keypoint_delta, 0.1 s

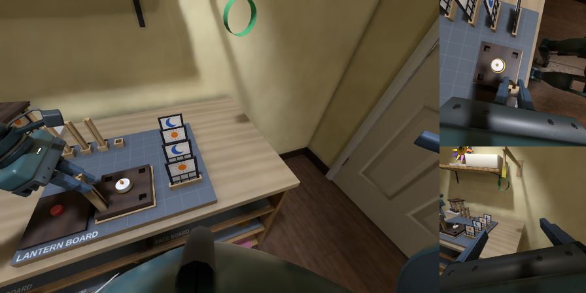R 322 131 199, -57 7 82, 77 -33 56, 110. L -295 318 215, 37 92 13, 33 0 -94, 18. Base. Camera 477, 0 69 72, 100 0 0

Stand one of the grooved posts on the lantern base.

L500505500498500508503500492 B500500500
